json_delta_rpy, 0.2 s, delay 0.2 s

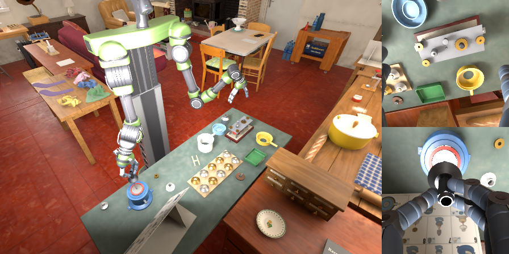R 361 -420 1026, 0 1 -100, -25 97 1, 10, tips 0 -16 145, 12 11 146, -12 11 146. L 385 480 1067, 0 0 -100, 34 94 0, 126, tips 0 75 145, 12 -74 147, -12 -74 147. Base. Camera 1036 -610 1875, -55 51 -66, 70 71 -3

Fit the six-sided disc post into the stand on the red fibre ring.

{"right": {"position": {"x": 0.1, "y": 0.0, "z": -5.3}, "grip": 0.00}}
